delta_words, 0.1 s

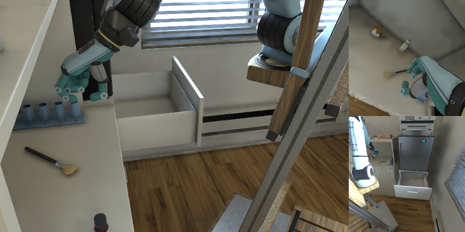R -191 336 634, -6 100 -1, -96 -6 -26, 14, tips 17 27 106, 17 67 107, 6 44 74, -10 40 66, -22 39 60. Camera 1311, 1 50 87, 100 -2 0

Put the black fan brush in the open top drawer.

R left 24 down 28 near 1 tipnear 1 ccw 12 open 4t500497500i500500500m500500499r500501500l501500500
